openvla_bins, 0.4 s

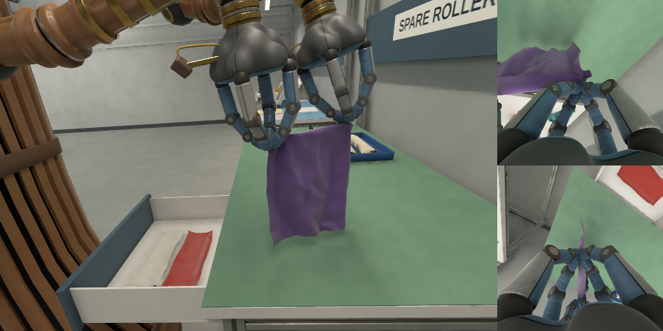R 33 -45 444, 23 92 33, 31 -39 87, 3, tips 0 -11 176, 10 0 176, 1 12 177, -12 -2 177. L 196 -103 504, 35 92 18, 33 -30 89, 4, tips 0 13 178, 11 -1 177, 0 -11 177, -9 1 176. Base. Camera 1186, -7 -94 -34

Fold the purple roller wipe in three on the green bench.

135 120 137 138 159 136 0 128 128 128 128 128 128 128 128 128 128 128 128 143 127 115 137 161 129 0 128 128 128 128 128 128 128 128 128 128 128 128 128 128 128
